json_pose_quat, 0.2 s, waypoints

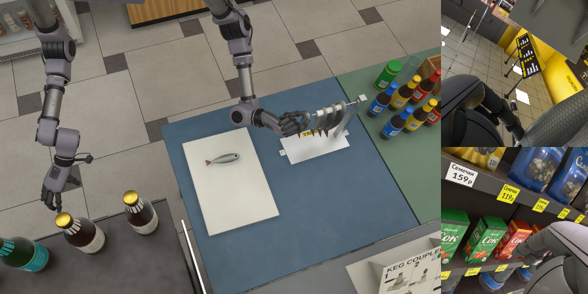R 525 -173 45, 21 -1 -98, 89 -40 20, 96, tips 15 -12 123, 26 105 124, 5 106 125, -16 106 122, -40 102 103. L 290 637 270, -29 88 38, -95 -24 -18, 7, tips 15 -30 124, 21 -59 125, 5 -45 62, -12 -43 56, -28 -40 51. Base. Camera 913 346 1340, -42 1 -91, -4 100 3
{"right": {"position": [0.525, -0.173, 0.045], "rotation": [0.062, 0.832, 0.544, 0.088], "gripper": 0.096, "thumb": [0.015, -0.012, 0.123], "index": [0.026, 0.105, 0.124], "middle": [0.005, 0.106, 0.125], "ring": [-0.016, 0.106, 0.122], "little": [-0.040, 0.102, 0.103]}, "left": {"position": [0.290, 0.637, 0.270], "rotation": [0.551, -0.483, 0.280, 0.620], "gripper": 0.007, "thumb": [0.015, -0.030, 0.124], "index": [0.021, -0.059, 0.125], "middle": [0.005, -0.045, 0.062], "ring": [-0.012, -0.043, 0.056], "little": [-0.028, -0.040, 0.051]}, "base": [0.000, 0.000, 0.000]}

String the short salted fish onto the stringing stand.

{"left": {"position": [0.287, 0.643, 0.270], "rotation": [0.551, -0.488, 0.284, 0.614], "gripper": 0.000, "thumb": [0.017, -0.041, 0.121], "index": [0.020, -0.048, 0.121], "ring": [-0.012, -0.042, 0.056], "little": [-0.027, -0.039, 0.051]}}
